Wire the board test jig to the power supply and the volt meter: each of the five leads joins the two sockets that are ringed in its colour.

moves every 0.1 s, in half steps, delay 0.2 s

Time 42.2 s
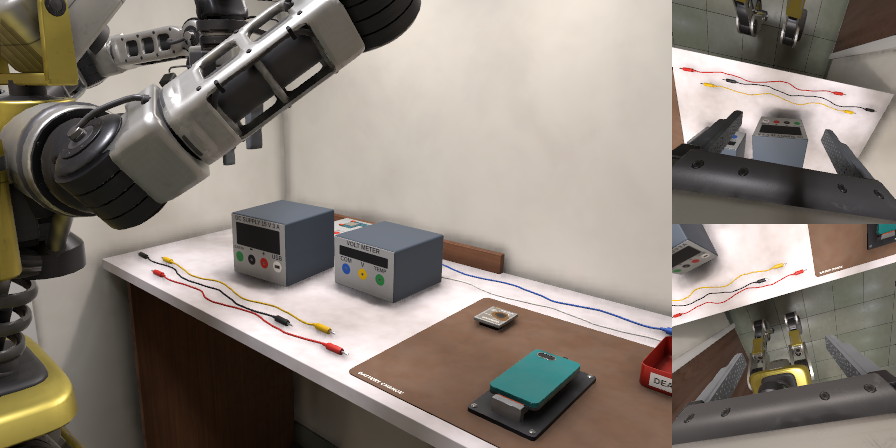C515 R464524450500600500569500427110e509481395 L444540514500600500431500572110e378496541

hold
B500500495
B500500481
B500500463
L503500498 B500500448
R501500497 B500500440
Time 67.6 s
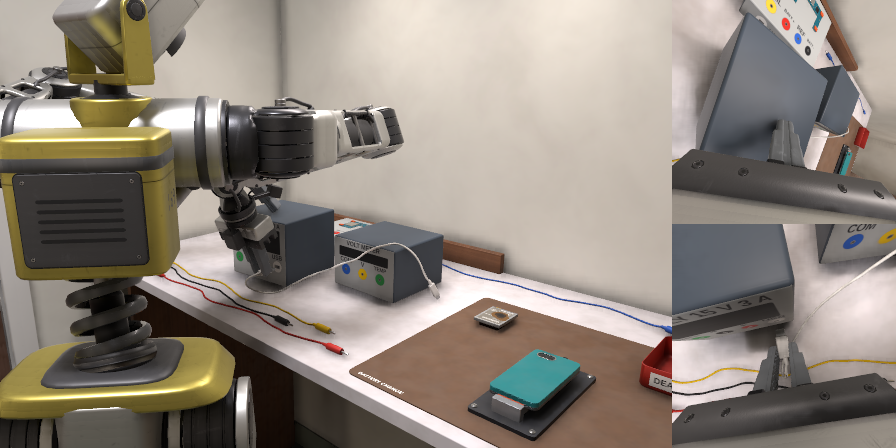C515 R465596518524593529578500438015e521527516 L470571546562579500571444457000e374510515

hold
R501502504
R504504507500500503500
R506504511
R507502512
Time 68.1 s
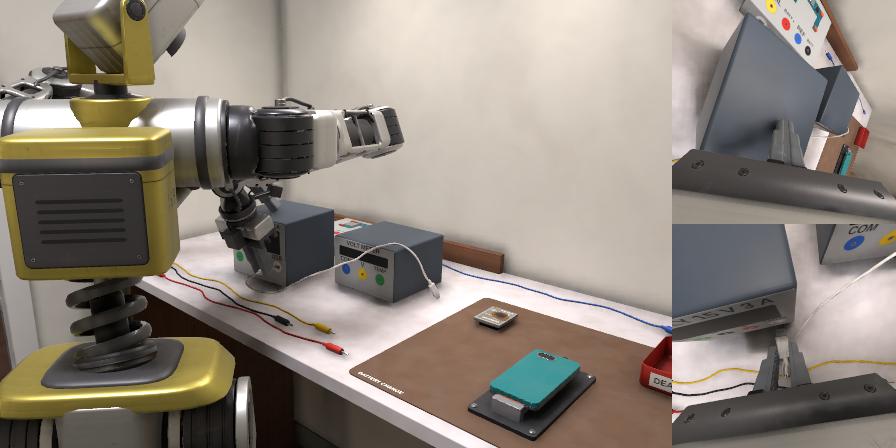C515 R465596519524593530579500438015e521527516 L470571546562579500571444457000e374510515

R507502512
R506502511
R506502511
R507502512
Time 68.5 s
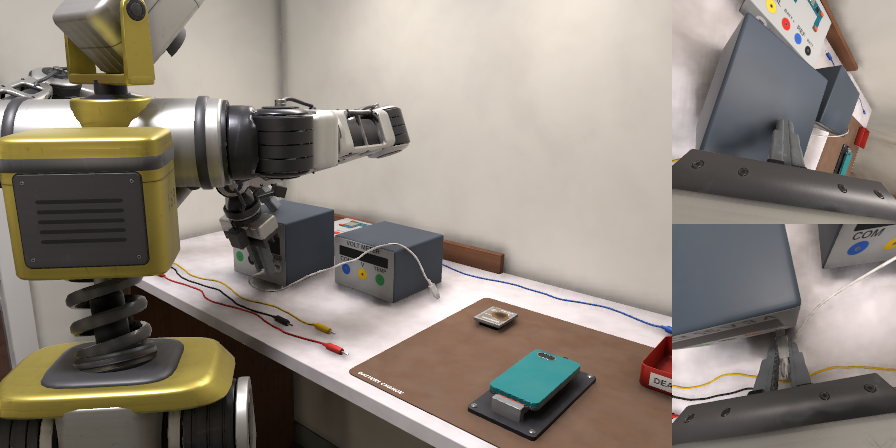C515 R467596521523593529579500438015e523527514 L470571546562579500571444457000e374510515

R509502514
R510502515
R511502517
R512502518
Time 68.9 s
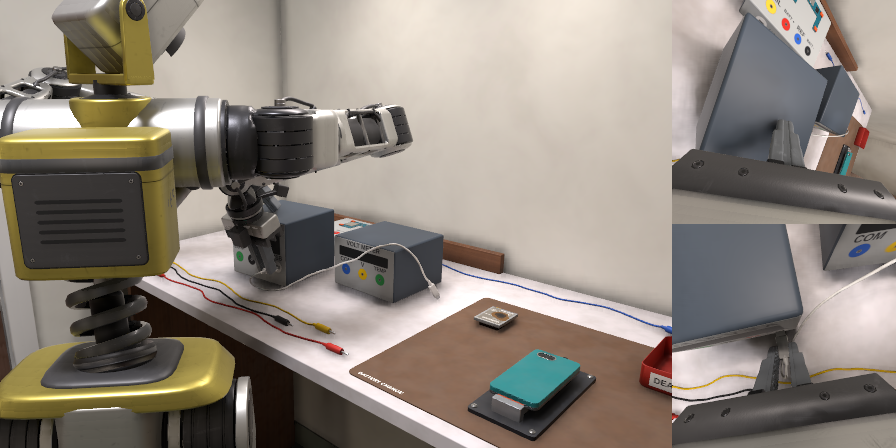C515 R467596521522593529579500439015e525526513 L470571546562579500571444457000e374510515

R512502518
R514502520
R503502503500500500500 L501504504500500500500
R501502504503502497500
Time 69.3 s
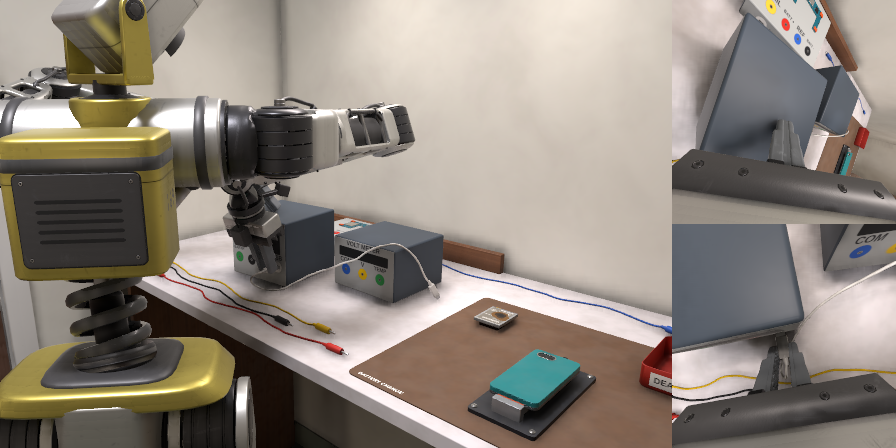C515 R468596521521594528579500439015e526526513 L470571546562579500571444457000e374510515

hold
hold
hold
hold
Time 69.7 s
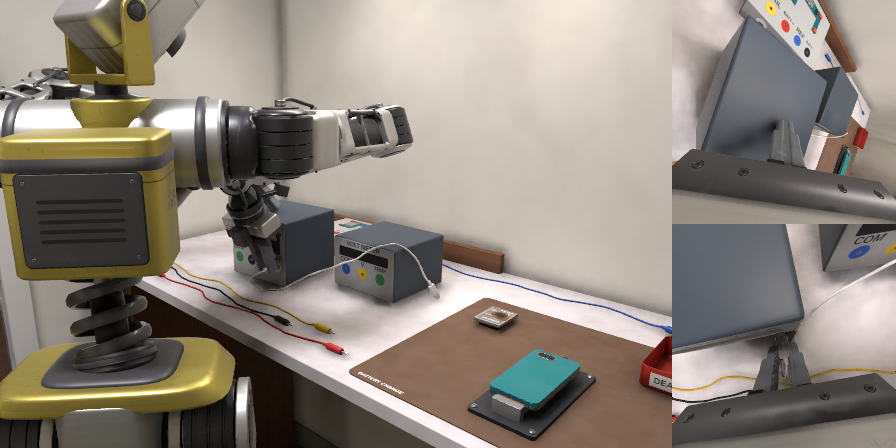C515 R468596522522593528579500438015e525526513 L470571547562578500571444457000e374510515

R501502504503500497500 L498520494497502505500
L495536488495502509500
L494538487
L494540487496504508500
hold
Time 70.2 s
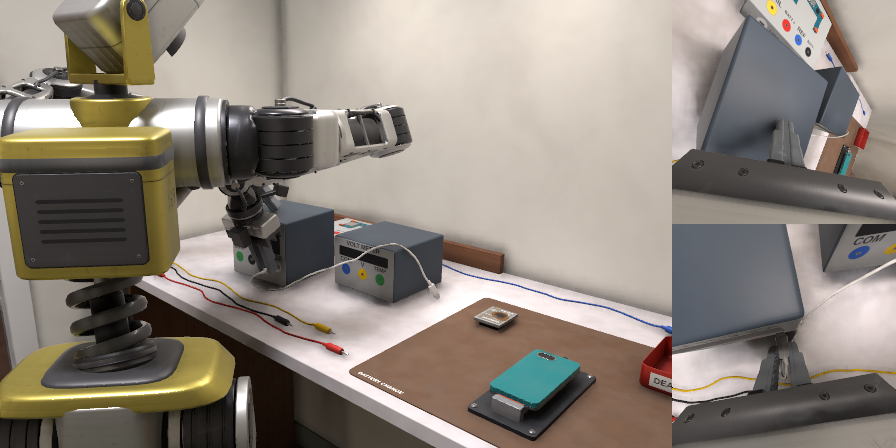C515 R468596522523593529579500438015e524526513 L470571547561579500572445457000e375510515

hold
hold
R502502506
R504502507
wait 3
